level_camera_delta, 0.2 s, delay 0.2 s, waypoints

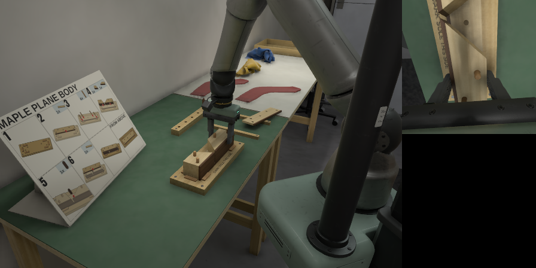R 69 498 904, 0 100 0, -88 0 48, 58. Camera 1365, 0 47 88, 100 -1 0

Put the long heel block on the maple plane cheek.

R500500501500500500517
